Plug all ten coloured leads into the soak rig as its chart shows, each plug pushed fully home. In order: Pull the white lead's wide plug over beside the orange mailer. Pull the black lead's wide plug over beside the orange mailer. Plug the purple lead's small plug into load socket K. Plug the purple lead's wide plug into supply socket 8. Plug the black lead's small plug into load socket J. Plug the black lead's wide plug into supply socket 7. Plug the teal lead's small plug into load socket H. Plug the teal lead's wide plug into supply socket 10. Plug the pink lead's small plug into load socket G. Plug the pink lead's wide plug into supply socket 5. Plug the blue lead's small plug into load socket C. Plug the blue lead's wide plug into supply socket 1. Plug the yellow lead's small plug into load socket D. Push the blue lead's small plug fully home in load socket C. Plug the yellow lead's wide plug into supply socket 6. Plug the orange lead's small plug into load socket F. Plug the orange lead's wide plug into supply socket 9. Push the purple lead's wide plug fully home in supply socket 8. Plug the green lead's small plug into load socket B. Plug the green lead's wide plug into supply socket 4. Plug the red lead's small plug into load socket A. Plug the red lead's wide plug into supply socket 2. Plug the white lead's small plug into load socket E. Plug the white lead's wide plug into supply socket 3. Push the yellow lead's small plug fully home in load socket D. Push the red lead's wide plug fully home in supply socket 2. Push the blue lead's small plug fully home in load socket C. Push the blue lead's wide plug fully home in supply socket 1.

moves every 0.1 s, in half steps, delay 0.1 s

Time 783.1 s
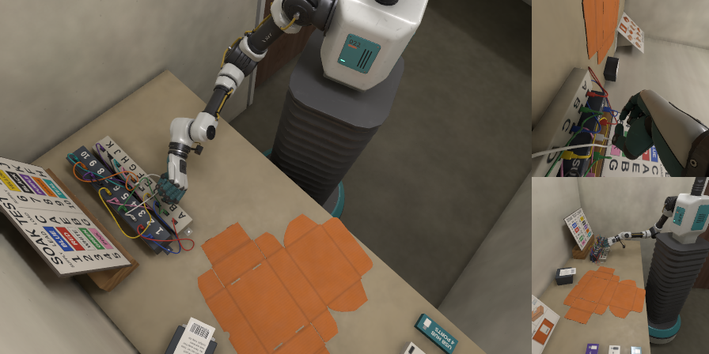C566 R449775348432544441558483420000t518535606i518558608m507543575r490541566l479540559e508748463

R512482396516508508500
R504500408513506506500
R491518428508504503500
R480530457504502500500
R476528475
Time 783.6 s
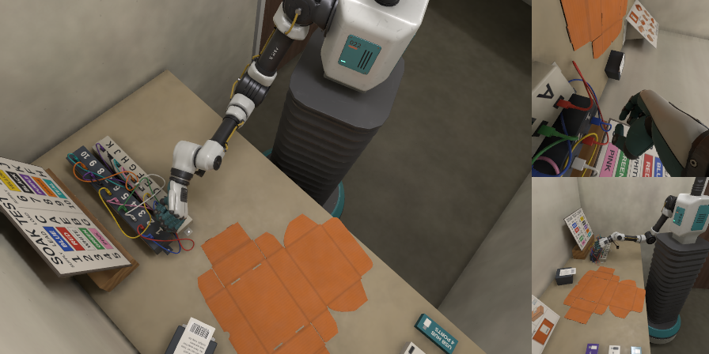C566 R450773327427546450554494416000t518535606i518558608m507543575r490541566l479539560e517750436

R484518492
hold
hold
hold
hold
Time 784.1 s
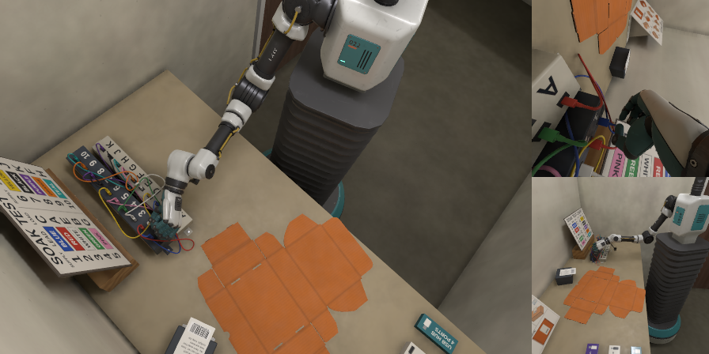C566 R446778324427547451553495416000t518535606i518558608m507543575r490541566l479539560e515748431

R496506495
R488514492500502500500
R485516490
R487512491
R489508491
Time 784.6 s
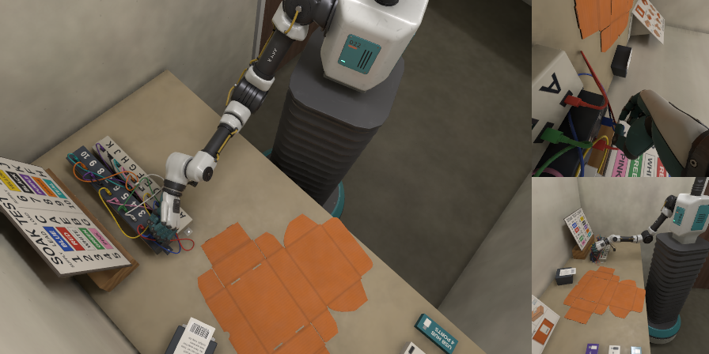C566 R444780323426547451553495415000t518535606i518558608m507543575r490541566l479539560e514747429

R493502493
R498500496
hold
hold
hold
R502498501t500504500i501495500
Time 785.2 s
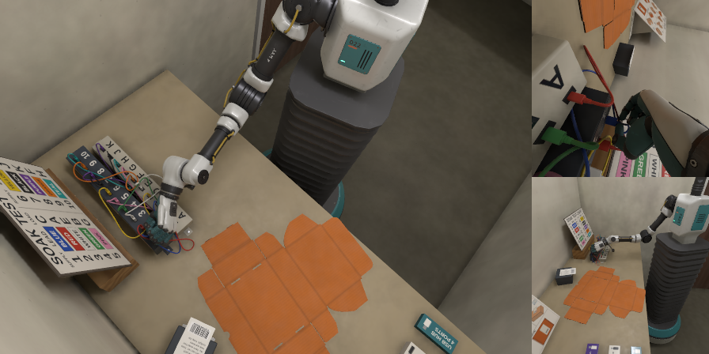C566 R442782321426547451553495415000t518536606i518558608m507543575r490541566l479539560e513746427

R501498503500498500500
hold
Rt500497500i500495500
Rt500502498i500497498m500500499l500500499
Rt501506496i501493496m500500497r500500497l501500497
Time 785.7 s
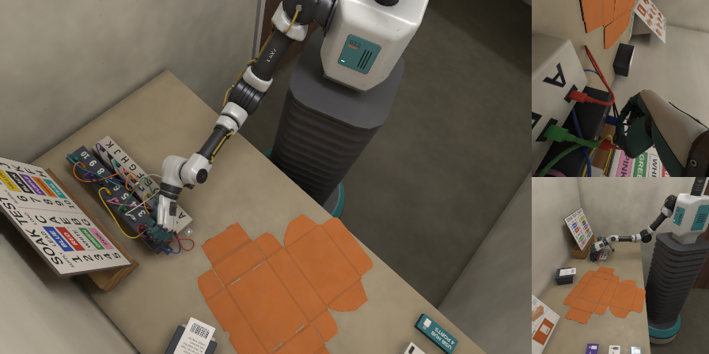C566 R442782322427547451553495416000t517537607i519553608m507543575r490541566l479539560e512746427

Rt501507497i501495497
Rt501505498i501497498m500500497r500500497
Rm500500497r500500497l501500497
Rm500500497
Ri500496498m500500497r500500497
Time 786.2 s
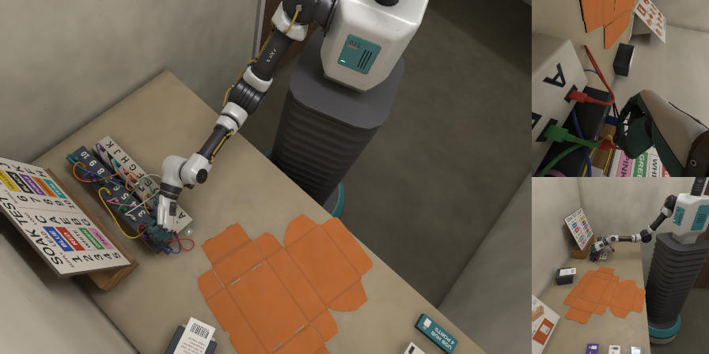C566 R442782322427547451553495416000t517538606i520553607m507543570r490540562l479539556e512746427

R503500502m500500497r500500497l500500498
R503504502
R502510504m500500497r500501497l500501498
R504516505t501505498i501495498m500500497
R503520507t501506497i501494497m500500497l500501499
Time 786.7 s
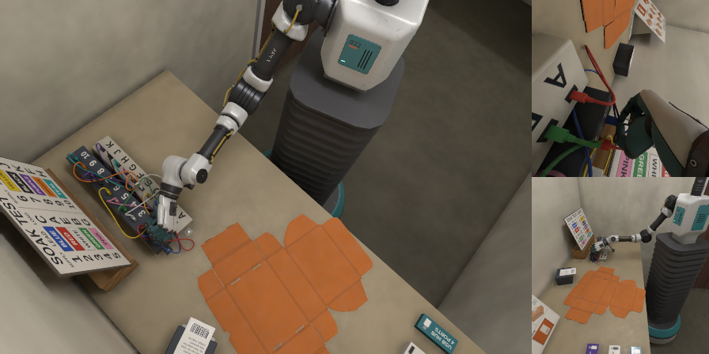C566 R442782322427546450553494416000t517538606i519553607m507544566r491541558l479540553e512746427

R503524507t501507497m500501498r499501499l500501499
R503526507503500499500t502508496i502492496r499501499
Rt502509495i502491495m500501499l500501499
Rr500501499l500501499
Rt501509495
